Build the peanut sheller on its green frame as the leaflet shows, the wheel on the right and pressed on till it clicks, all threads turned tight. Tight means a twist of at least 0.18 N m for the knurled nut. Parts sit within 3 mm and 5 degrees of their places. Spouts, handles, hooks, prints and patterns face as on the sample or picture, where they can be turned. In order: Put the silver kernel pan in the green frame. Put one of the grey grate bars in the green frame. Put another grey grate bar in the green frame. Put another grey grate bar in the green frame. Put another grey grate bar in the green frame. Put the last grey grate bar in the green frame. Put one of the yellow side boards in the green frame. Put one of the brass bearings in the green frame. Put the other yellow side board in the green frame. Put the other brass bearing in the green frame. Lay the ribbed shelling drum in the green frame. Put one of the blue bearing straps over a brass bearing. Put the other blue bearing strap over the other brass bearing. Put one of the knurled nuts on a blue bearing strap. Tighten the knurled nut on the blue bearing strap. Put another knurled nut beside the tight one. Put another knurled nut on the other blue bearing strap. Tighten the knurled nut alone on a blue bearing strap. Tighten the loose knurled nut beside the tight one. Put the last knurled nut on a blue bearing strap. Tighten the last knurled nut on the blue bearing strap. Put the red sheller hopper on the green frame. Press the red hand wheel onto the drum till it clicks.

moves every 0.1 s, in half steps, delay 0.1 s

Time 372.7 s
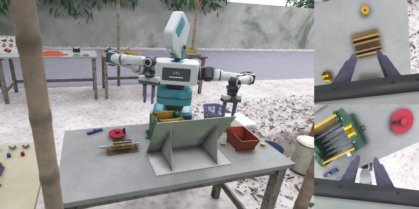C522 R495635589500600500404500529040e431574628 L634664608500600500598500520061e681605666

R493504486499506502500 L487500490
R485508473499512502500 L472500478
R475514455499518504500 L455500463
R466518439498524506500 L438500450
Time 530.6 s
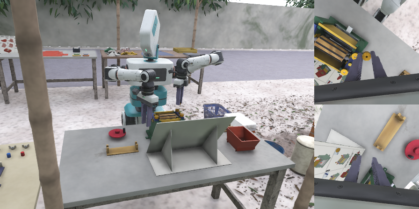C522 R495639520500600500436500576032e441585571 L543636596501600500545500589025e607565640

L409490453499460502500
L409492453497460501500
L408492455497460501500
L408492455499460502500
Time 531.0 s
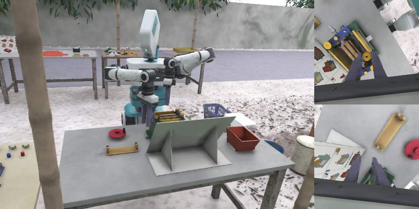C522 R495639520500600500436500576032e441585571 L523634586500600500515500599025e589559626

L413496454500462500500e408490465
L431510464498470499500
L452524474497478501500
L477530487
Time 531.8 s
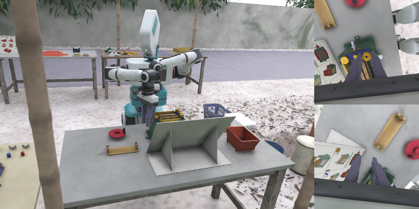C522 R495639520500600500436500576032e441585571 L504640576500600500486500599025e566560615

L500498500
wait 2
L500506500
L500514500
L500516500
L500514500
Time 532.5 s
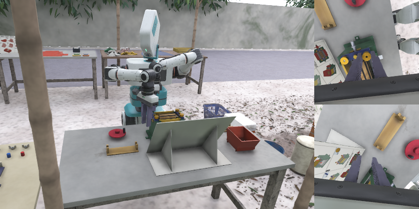C522 R495639520500600500436500576032e441585571 L504641576500600500486500599025e566561614

hold
hold
L500500500
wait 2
L500502500
hold
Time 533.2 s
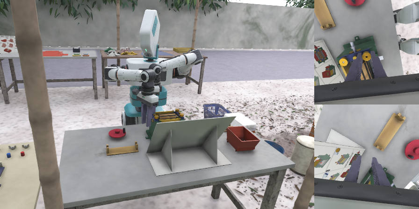C522 R495639520500600500436500576032e441585571 L504643576500600500486500599025e566561614

L500506500
L500510500499508502500
L500508500499548502500e507512494
L500504500500592500500e510520491
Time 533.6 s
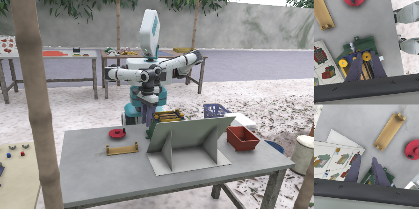C522 R495639520500600500436500576032e441585571 L503644576500600500488500599025e567562613

L500504500500610500500
L500504500500614500500
L502504501500614500500e511528489
L502504501500614500500
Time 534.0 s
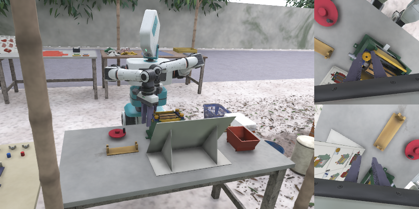C522 R495639520500600500436500576032e441585571 L503644576500600500561500579025e569568611

L502504501500616500500e508524490
L502504501500616500500
L502504501500614500500
L502504501500614500500e506526491
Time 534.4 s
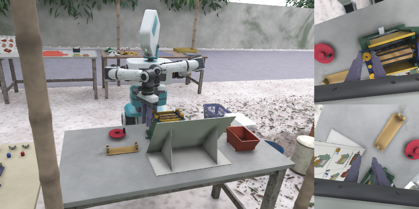C522 R495639520500600500436500576032e441585571 L504644576500600500600500504025e571573609

L502504501500616500500
L502504501502616501500e504518495
L503504499502614501500
L503504499500614500500
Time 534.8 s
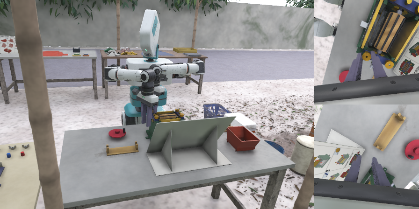C522 R495639520500600500436500576032e441585571 L504644576500600500567500426025e572578607

L503504499500616500500e502520494
L503504499500616500500
L501504498500614500500
L501504498501614498500e498516495
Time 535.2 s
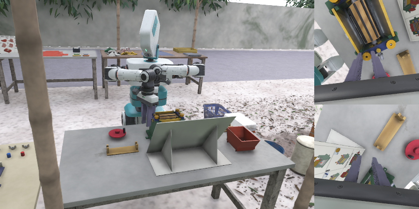C522 R495639521500600500436500576032e441585571 L504644576500600499486499401025e572582606

L501504498500614500500
L501504498500614500500
L501504498501616498500e499512497
L501504498500616500500
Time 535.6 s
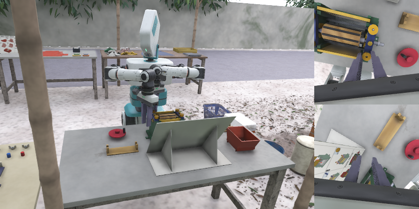C522 R495639521500600500436500576032e441585571 L504644576500600500415500447025e572586605

L501504498500614500500
L500504500500614500500e499512497
L500504500500614500500
L500504500500606500500
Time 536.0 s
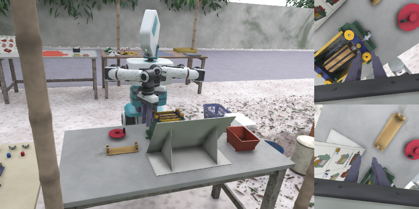C522 R495639520500600500436500576032e441585571 L504645576500600500405500531025e572588605

L500504500500566500500
L500504500500524500500
hold
hold
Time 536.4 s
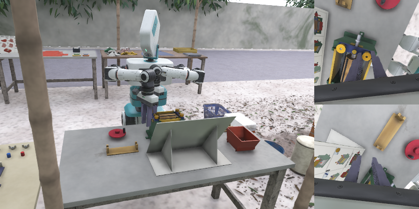C522 R495639520500600500436500576032e441585571 L504645576500600500432500573025e572590604

L500504500500500500510
L500504500500500500507
hold
hold
L501500498500498500500
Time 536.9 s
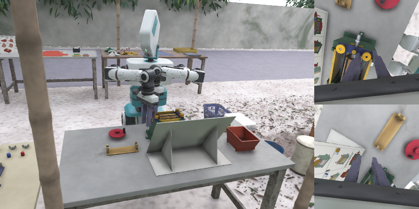C522 R495639520500600500436500576032e441585571 L503645576500600500432500574035e572590604

L501490498500478500500
L500484500500454500500e499478504
L500488500500424500500
L500496500500400500500
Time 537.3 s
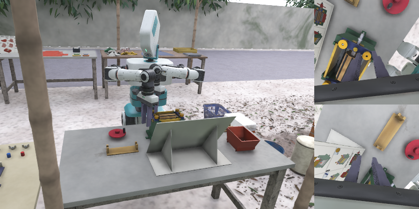C522 R495639520500600500436500576032e441585571 L504643576500600500416500554032e572588605

L502500501500390500500
L502500501500388500500e501484503
L500500500500386500500
L500500500500386500500
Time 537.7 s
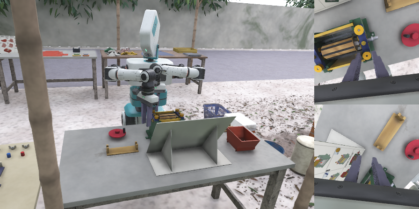C522 R495639520500600500435500576032e441585571 L504643576500600500404500473032e572586605

L500500500500388500500e499484504
L500500500500388500500
L500500500500386500500e499484504
L500500500500386500500
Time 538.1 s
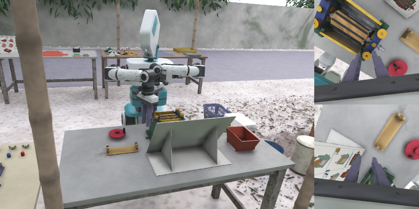C522 R495639520500600500436500576032e441585571 L504643576500600499458499409032e572583606

L500500500502386501500e498480506
L500500500502388501500
L500500500500388500500
L500500500500386500500e497476507
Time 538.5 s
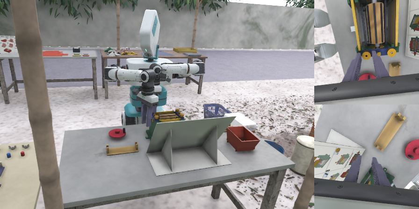C522 R495639520500600500436500576032e441585571 L504643576500600500543500410032e572579607

L499500502500386500500
L500500500500388500500
L500500500500388500500e494476509
L500498500500386500500
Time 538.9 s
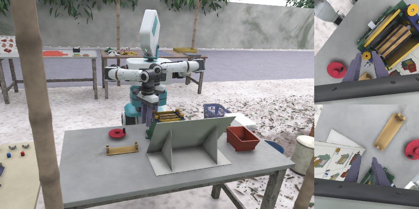C522 R495639520500600500436500576032e441585571 L504643576500600500597500475032e571574609

L500500500500386500500
L500500500500388500500e494476510
L500500500500388500500
L500500500500388500500e491472512
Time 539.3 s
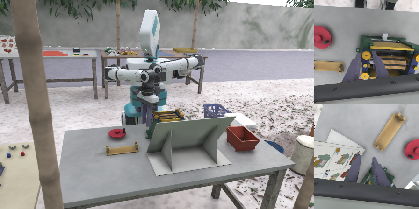C522 R495639520500600500436500576032e441585571 L504643576501600500582500558032e570568611

L500500500499388502500
L500500500499390502500e490470515
L500510500500412500500
L500516500500442500468
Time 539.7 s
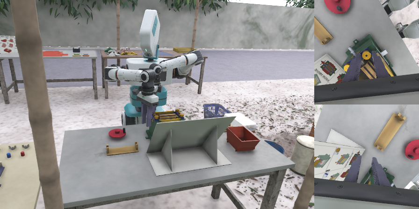C522 R495639520500600500436500576032e441585571 L504643576500600500512500599032e567562614

L500512500500470500500
hold
hold
L500500500500510500500
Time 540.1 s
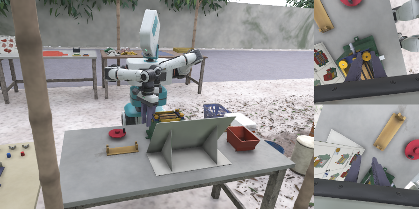C522 R495639520500600500436500576032e441585571 L504645576500600500492500600025e566561614

L500500500500550500500
L500500500500594500500e511522489
L500500500500612500500
L500500500500614500500
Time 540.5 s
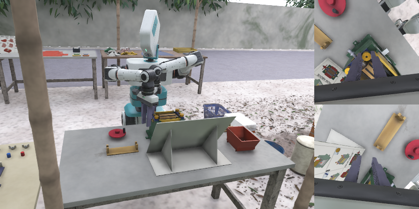C522 R495639520500600500436500576032e441585571 L504645576500600500540500592025e568564613

L500500500500614500500e509526488
L499500502500616500500
L499500502500616500500
L499500502500616500500e506522491
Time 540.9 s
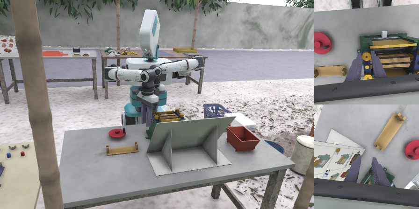C522 R495639520500600500436500576032e441585571 L504645576500600500596500527025e570570610

L501500503500616500500
L501500503500614500500
L501500503500614500500e503520493
L502500501500616500500
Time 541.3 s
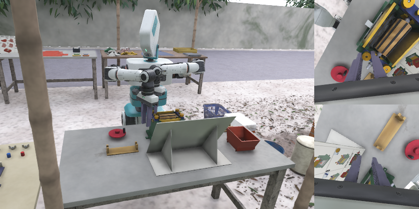C522 R495639520500600500436500576032e441585571 L503645576500600500582500443025e572576608

L502500501500616500500
L502500501501616498500e501516496
R500500500 L502500501500616500500
L502500501500614500500
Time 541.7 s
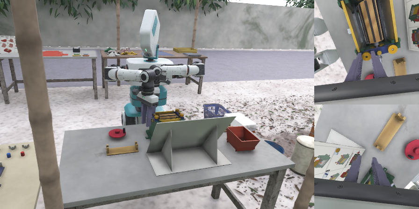C522 R495639520500600500436500576032e441585571 L503645576500600500506500400025e572580607

L503500499501614498500e500516496
L503500499500616500500
L503500499500616500500e501510498
L503500499500614500500
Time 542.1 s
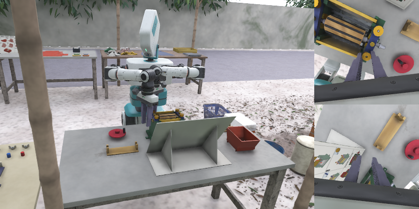C522 R495639520500600500436500576032e441585571 L503645576500600500427500432025e572585606

L503500499500614500500
L501500498500616500500e499510497
L501502498500616500500
L501502498500616500500
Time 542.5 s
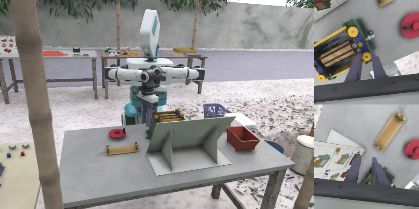C522 R495639520500600500436500576032e441585571 L504645576500600500401500514025e572587605

L501502498500616500500e501512498
L501502498500608500500
L501502498500566500500
hold
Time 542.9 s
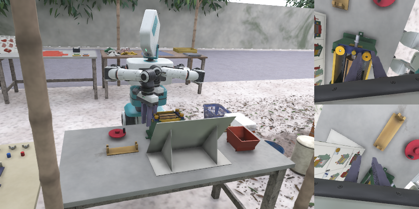C522 R495639520500600500436500576032e441585571 L504645576500600500442500582025e572590604

hold
L498500499500500500500
L498500499500500500510
L498500499500500500507
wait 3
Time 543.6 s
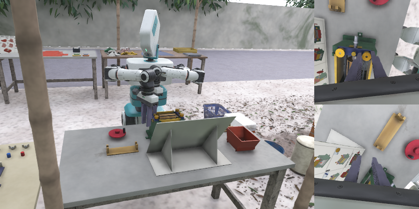C522 R495639520500600500436500576032e441585571 L504645576500600500445500584025e572590604

L500500500
L500500500500496500500
L500492500500478500500
L500484500500454500500
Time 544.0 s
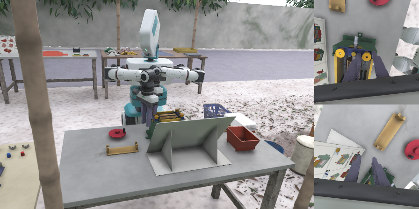C522 R495639520500600500436500576032e441585571 L504645576500600500444500583032e572590604

L500488500500422500500e502478505
L500496500500396500500
L500498500500386500500
L502500501500384500500
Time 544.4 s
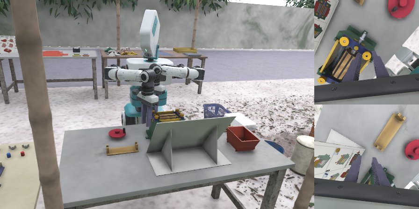C522 R495639520500600500436500576032e441585571 L504643576500600500408500540032e572587605

L502500501500384500500e503486503
L500500500500384500500
L500500500500384500500e499482504
L500500500500384500500
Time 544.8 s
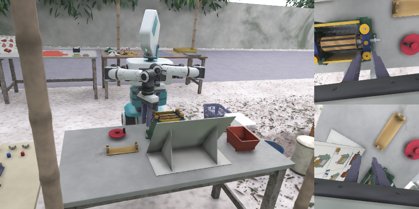C522 R495639520500600500435500576032e441585571 L504643576500600500411500454032e572584606

L500500500500384500500e498478506
L500500500500384500500
L500500500500382500500
L500500500500382500500e496482505
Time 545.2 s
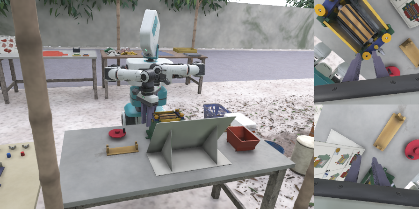C522 R495639520500600500436500576032e441585571 L504643576500600500480500402032e572580607

L500500500500384500500
L500500500500384500500e495478507
L500500500502384501500
L500498500500384500500e495476507
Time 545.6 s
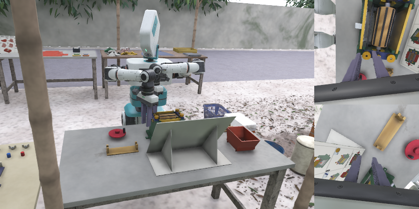C522 R495639520500600500436500576032e441585571 L504643576500600499565499424032e572576608

L500500500500384500500
L499500502500384500500e494474510
L500500500500384500500
L500500500500384500500e491472512
